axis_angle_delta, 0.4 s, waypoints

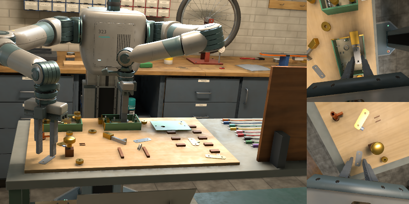R 741 -301 924, 0 0 -100, 50 87 0, 38. L 408 8 917, 0 0 -100, -100 0 0, 25. Base. Camera 2021 -291 1481, -93 24 -28, 23 97 7

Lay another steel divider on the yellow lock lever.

right position: 0.0 0.0 0.0; rotation: -0.99 0.16 0.05 0.1
left position: 0.0 0.0 -0.1; rotation: 0.68 0.74 0.00 0.1; gripper: 4.0
base: 0.0 0.0 0.0
